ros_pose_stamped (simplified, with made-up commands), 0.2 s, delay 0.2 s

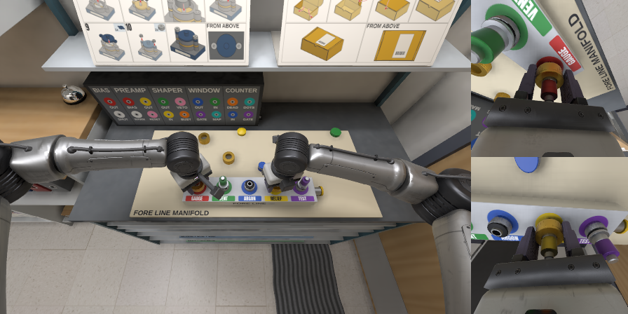R 455 -127 77, 0 0 -100, 25 -97 0, 43. L 456 119 77, 0 0 -100, -62 79 0, 44. Base. Head 0 59. Camera 228 0 607, 52 0 -85, 0 -100 0
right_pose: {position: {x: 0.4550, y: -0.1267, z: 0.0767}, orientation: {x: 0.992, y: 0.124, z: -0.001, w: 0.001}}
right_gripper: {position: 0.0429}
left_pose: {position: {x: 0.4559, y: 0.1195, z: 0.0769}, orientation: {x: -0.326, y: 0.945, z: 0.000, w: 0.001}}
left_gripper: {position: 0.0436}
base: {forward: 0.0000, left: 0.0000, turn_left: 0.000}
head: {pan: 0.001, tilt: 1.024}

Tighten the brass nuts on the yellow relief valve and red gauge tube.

right_pose: {position: {x: 0.4570, y: -0.1257, z: 0.0767}, orientation: {x: 0.946, y: -0.324, z: 0.000, w: -0.001}}
right_gripper: {position: 0.0330}
left_pose: {position: {x: 0.4559, y: 0.1196, z: 0.0770}, orientation: {x: 0.121, y: 0.993, z: -0.001, w: 0.001}}
left_gripper: {position: 0.0337}
base: {forward: 0.0000, left: 0.0002, turn_left: 0.000}
head: {pan: 0.000, tilt: 1.024}
